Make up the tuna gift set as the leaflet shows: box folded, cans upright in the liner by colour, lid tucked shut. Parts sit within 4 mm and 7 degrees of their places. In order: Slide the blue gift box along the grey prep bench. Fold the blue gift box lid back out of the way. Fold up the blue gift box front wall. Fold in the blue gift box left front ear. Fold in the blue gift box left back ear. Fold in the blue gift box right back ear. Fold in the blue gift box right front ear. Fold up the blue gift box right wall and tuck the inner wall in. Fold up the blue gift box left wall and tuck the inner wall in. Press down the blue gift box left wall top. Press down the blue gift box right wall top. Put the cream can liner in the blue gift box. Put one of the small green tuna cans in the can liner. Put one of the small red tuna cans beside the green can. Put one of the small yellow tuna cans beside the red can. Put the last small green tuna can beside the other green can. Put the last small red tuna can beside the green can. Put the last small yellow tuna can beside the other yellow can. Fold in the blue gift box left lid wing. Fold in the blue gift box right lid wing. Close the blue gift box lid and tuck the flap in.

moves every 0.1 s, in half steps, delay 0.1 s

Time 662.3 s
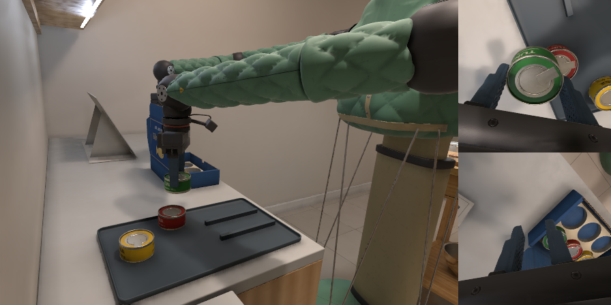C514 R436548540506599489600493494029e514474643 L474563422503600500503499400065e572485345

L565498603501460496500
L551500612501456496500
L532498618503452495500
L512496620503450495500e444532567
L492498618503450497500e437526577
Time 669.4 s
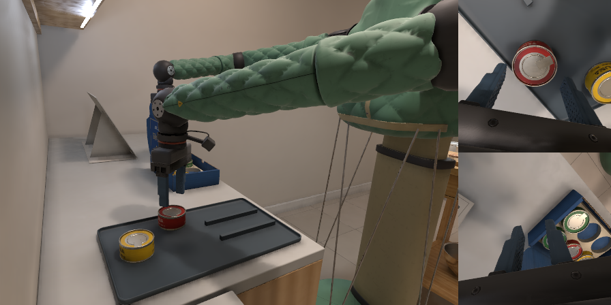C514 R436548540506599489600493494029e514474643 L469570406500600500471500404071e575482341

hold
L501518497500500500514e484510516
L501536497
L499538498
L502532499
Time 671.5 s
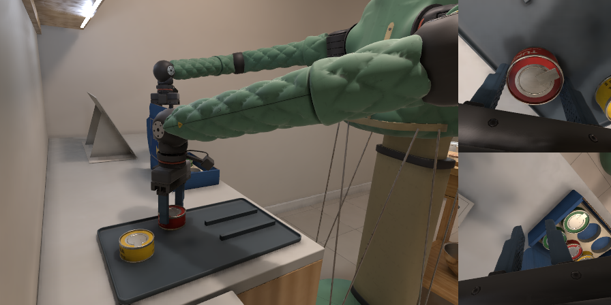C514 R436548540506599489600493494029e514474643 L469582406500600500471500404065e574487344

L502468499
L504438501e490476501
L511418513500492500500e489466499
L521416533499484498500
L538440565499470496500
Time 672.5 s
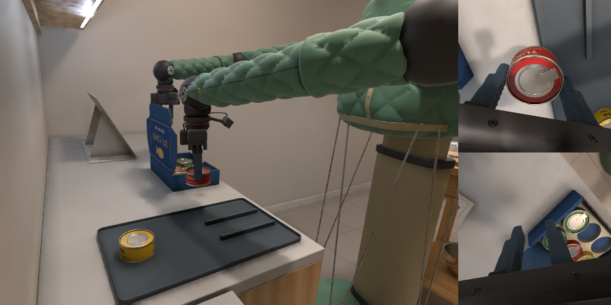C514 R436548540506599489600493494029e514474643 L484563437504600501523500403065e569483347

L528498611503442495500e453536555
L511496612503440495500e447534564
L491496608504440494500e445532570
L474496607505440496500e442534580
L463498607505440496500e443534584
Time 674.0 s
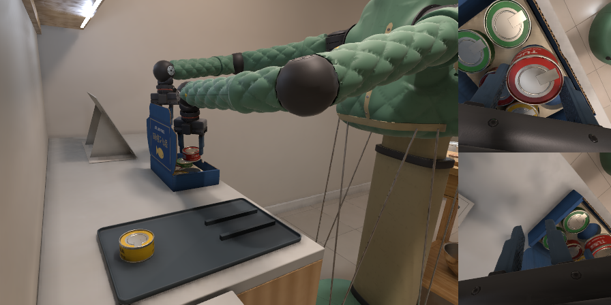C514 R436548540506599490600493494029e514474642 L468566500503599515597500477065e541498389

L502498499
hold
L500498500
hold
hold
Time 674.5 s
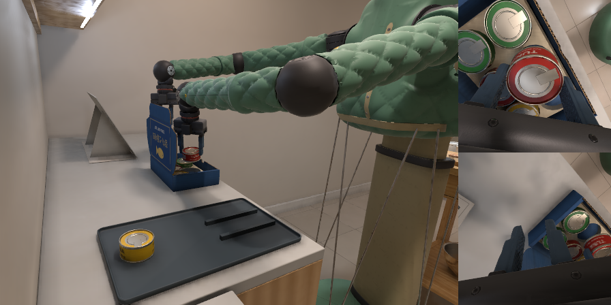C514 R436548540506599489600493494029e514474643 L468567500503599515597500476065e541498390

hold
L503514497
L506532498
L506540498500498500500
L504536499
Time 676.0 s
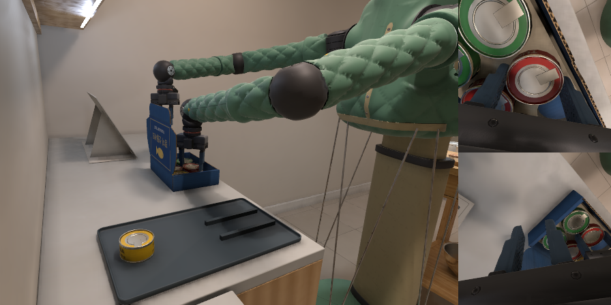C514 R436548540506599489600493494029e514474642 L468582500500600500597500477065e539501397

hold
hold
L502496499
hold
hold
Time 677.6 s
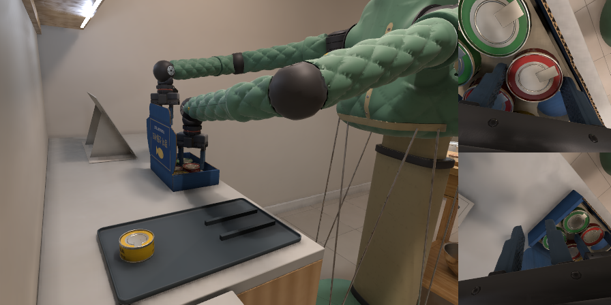C514 R436548540506599489600493494029e514474642 L468577500500600500597500477071e539499396

L532438437500528500500e516466440
L544460404499538498500e530470419
L549480385499548498500e544476408
L551494378501552497500e553482405
L549498379502552499500e558482407
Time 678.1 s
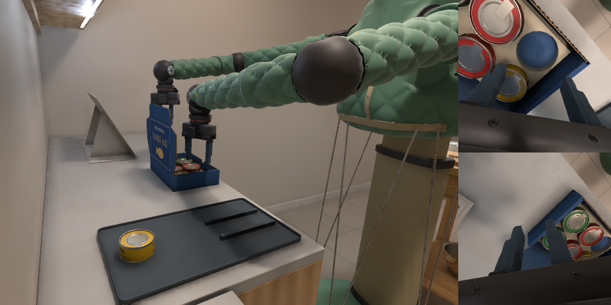C514 R436548540506599490600493494029e514474642 L480568472500600500580501439071e549490372

L546500376500552500500e562484412
L537498374497552499500e564482418
L522498373499552498500e557478431
L505498368499552498500e555478438
L486496372500546500500e544482454
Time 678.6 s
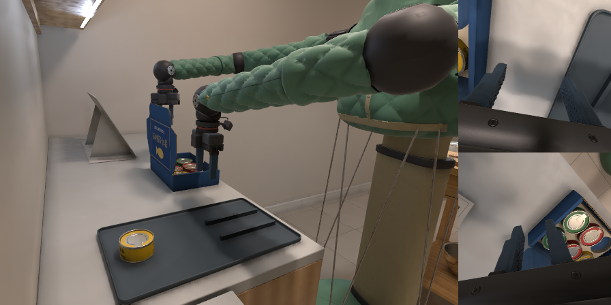C514 R436548540506599489600493494029e514474643 L485568438500600500542500409071e567483349

L470498375500544500500e533484466
L458498379500542500500e522488478
L451496377498540501500e513492487
L448496380498538501500e506494494
L448496380500538500500e503496497
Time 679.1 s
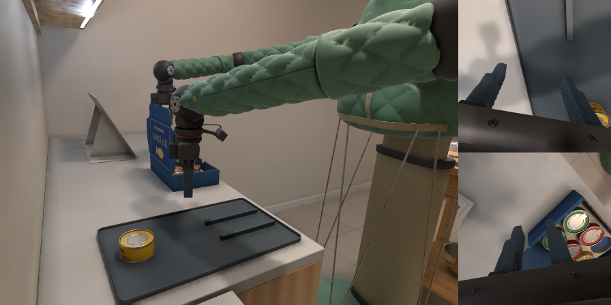C514 R436548540506599489600493494029e514474643 L474568409500600500510500400071e576479340

L448498380500538500500e495500504
L451498381498538501500e492502507
L450502384499538503500e485508513
L450508386499536503500e477516520
L466508421498524501500e478516522
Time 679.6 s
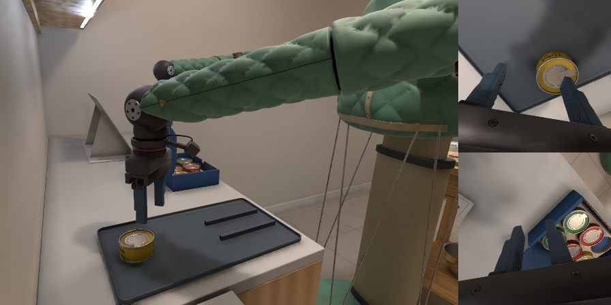C514 R436547540506599490600493494029e514474643 L460569377500600500475500403071e577478339

L490504470500510500500e482510516
Le485506513
hold
hold
hold
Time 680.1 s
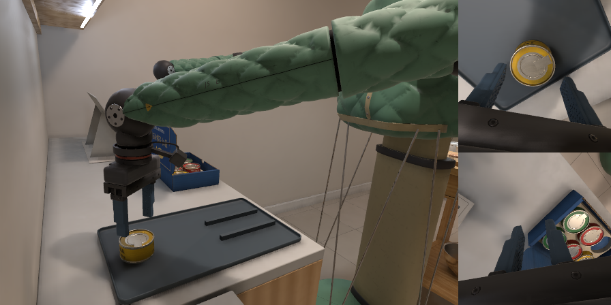C514 R436547540506599489600493494029e514474643 L458570374500600500471500404071e576478339

L501518502500500500513
L499536503
L501540504
L503532501
L503526501
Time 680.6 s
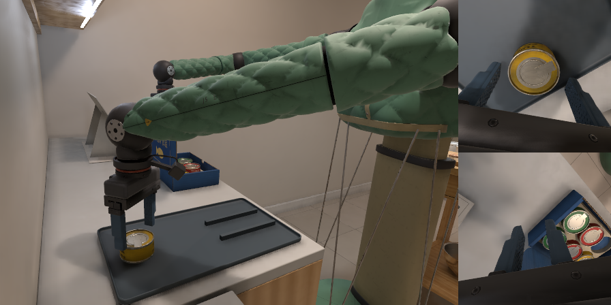C514 R436548540506599490600493494029e514474643 L458578374500600500471500404084e575482341

L504522499
L504514499
hold
hold
hold
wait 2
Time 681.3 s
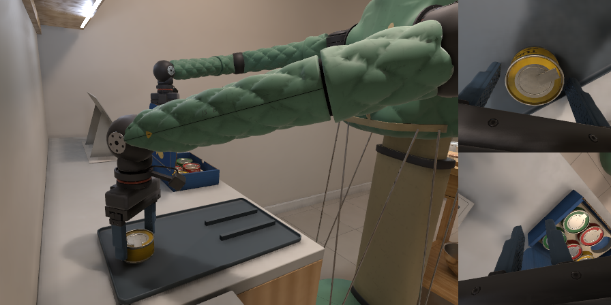C514 R436548540506599489600493494029e514474643 L458582374500600500471500404084e574484342

L504494499
hold
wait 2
L504498499500500500474
hold
hold
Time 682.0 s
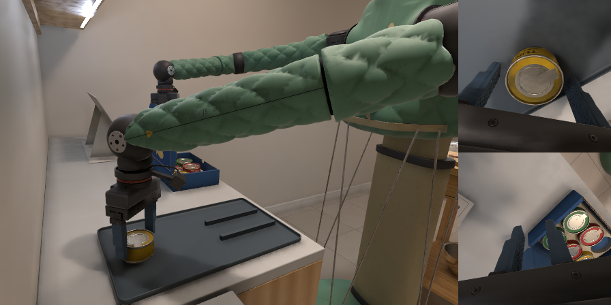C514 R436548540506599489600493494029e514474643 L458582374500600500471500404065e575484342

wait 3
L502496499500500500490
hold
L502492499
L504466499
L504436501e492476502
L511416515500492500500e495464497
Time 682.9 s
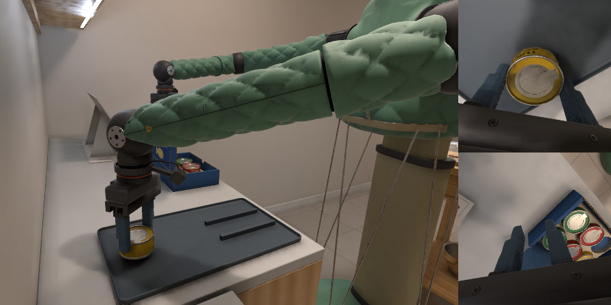C514 R436548540506599490600493494029e514474643 L458573375500600500471500404065e576481341

L523416539500484500500
L538442572499474498500
L550470595501464496500
L557490610500458494500e478506518
L557496610500456494500e480506517
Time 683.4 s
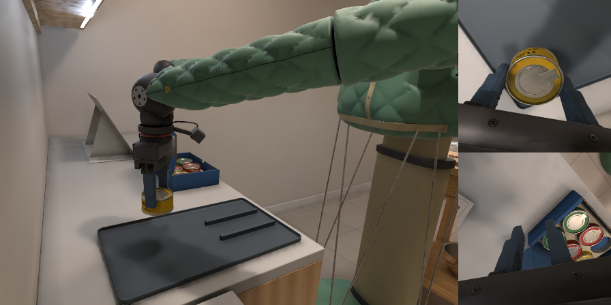C514 R436548540506599489600493494029e514474643 L468563394502600500497500400065e577475338

L557498610501458496500e477514520
L559500611503456495500e476520523
L557498610503456495500e473520526
L556498612503456495500e469522529
L552498615503454497500e468526531
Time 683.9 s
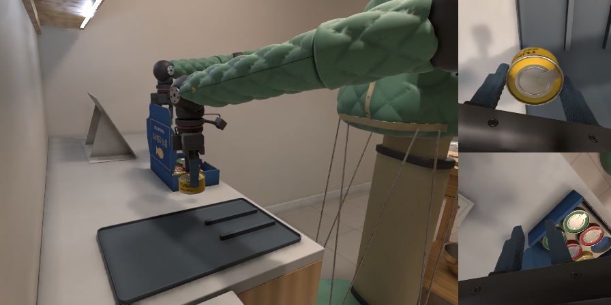C514 R436548540506599490600493494029e514474643 L483563424506600502537500407065e573478342

L545496612503454497500e464526537
L532496618504450494500e453530549
L517498616504446494500e447532557
L498498616505440496500e443534565
L480496612506438498500e443530569
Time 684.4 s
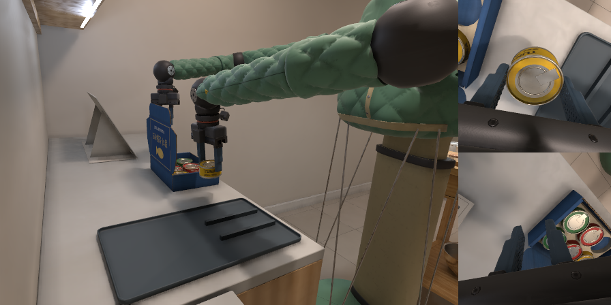C514 R436548540506599489600493494029e514474643 L488563458507599509580500440065e562484353

L472502606506440498500
L468508603506442498500
L464510596504456501500
L463510581503472501500e453526576
L478506549503486501500e469514552
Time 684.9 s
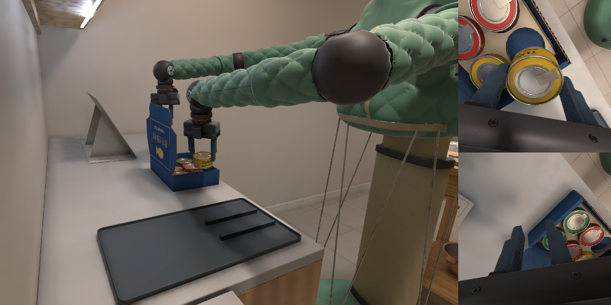C514 R436548540506599490600493494029e514474643 L479566482504599514597500475065e549491372

L494500515
hold
hold
L503514497
L502532499
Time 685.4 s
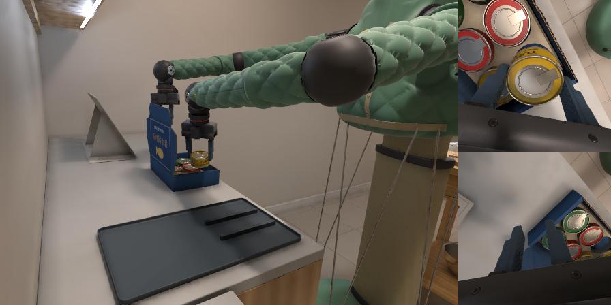C514 R436547540506599490600493494029e514474643 L478569484503599515597500477065e549492373

L503540501
L502538499
L503530497
L503520497
L503512495496500501500
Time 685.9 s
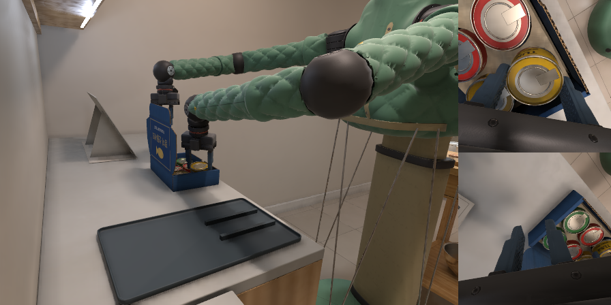C514 R436548540506599489600493494029e514474643 L478577484503599515597500476065e550498375

L502508493490500503500
L501508497482500504500e475486531
L503512503478500505500
L502512506482500504500
L503510501490500503500
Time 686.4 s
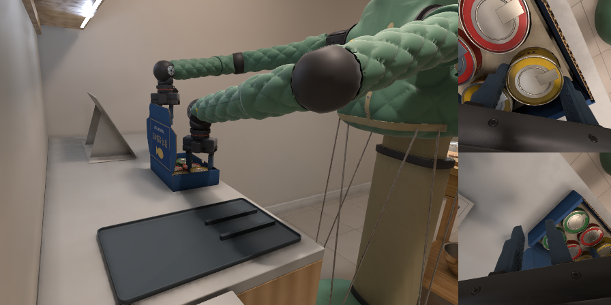C514 R436548540506599489600493494029e514474643 L478581484500600501597500476065e545495380

L504504499
hold
hold
hold
R502496499500500500497 L503500501500500500510
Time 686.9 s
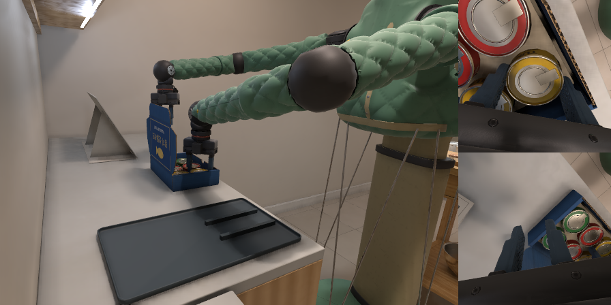C514 R436548540506599490600493494029e514474642 L478582484500600500597500476065e545495381

L503500501500500500506
hold
hold
R504496499
hold
L503490497
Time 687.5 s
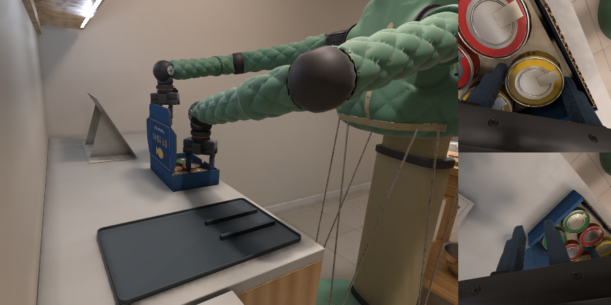C514 R436548540506599489600493494026e514474643 L478582484500600500597500476071e545495381

L504468499
L502442499
L501418497500506500500e491462497
L504410492500516500500e491452492
L501420485501534502500e496458489
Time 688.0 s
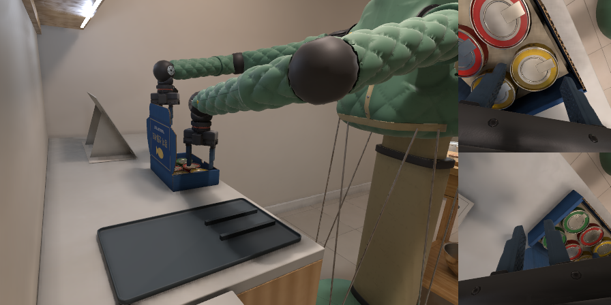C514 R436548540506599489600493494026e514474643 L478567484499600500596501471071e544487378

L503438476501550502500e501466485
L501452472499558503500e503470484
L502460474499560504500e502470487
L502466474499560504500
L502466474501560502500
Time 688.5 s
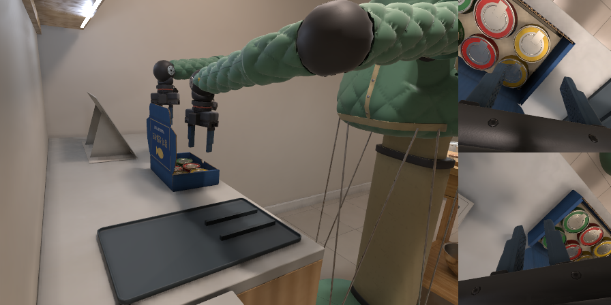C514 R436548540506599489600493494026e514474643 L478554477496600501569503427071e546476371

L502464474501560502500
R503494497500498500500 L501464472499560504500e508478485
R501484489501486502500 L502464474499562504500e508476485
R498472480499474503500 L502466474499560503500e506480487
R498468473499468503500 L502466474501558502500e508486487
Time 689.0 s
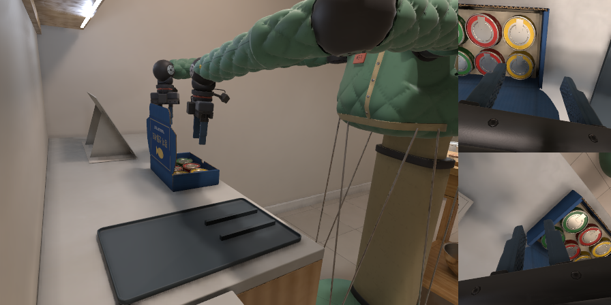C514 R436546539506599490600494501026e513473641 L478546471494600503524504403071e550469364

R497466472499466503500 L502464474501560504500e511486484
R495466472499466504500 L500464473499560504500e507484489
R496468474499466504500 L498468473499560504500e506490492
R494466470499466503500 L491468473499562503500e506490492
R491464465499466503500 L483470468499562503500e504494494
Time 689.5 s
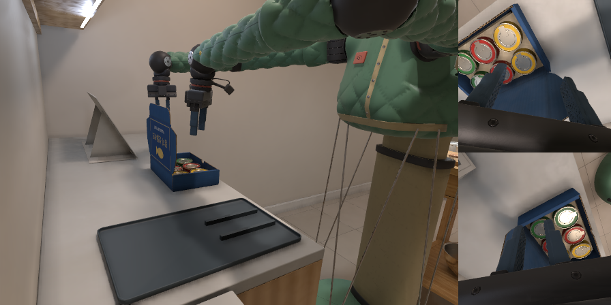C514 R434538532507599491595497532026e509471636 L477538464494600506469504405071e554464359

R482468458501468502500 L470474466501560504500e500498500
R471472449501472502500 L458478461501560504500e497498503
R460482442501484502500 L444480457499560504500e488500514
R457492447501494502500 L441486460499556504500e483508520
R472494467 L463490476501534502500e483506520
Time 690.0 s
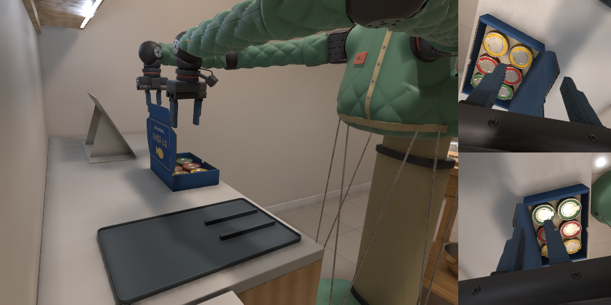C514 R426532519507599492585498553026e500469621 L465532454495599509423502436071e554461358

L491498492500512500500
R503492501 L504492501499502503500
hold
hold
hold
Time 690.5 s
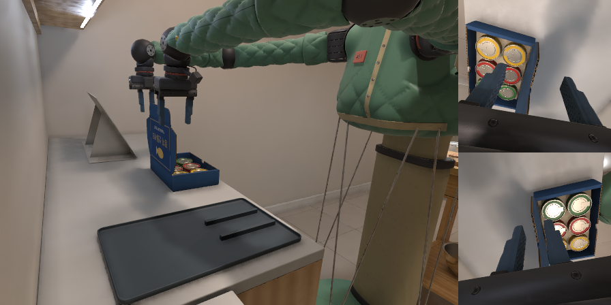C514 R423532517507599492585498553026e500469620 L462532453495599509417501445071e554461358

hold
R501500496 L499500498
R501500496 L499500498
hold
hold
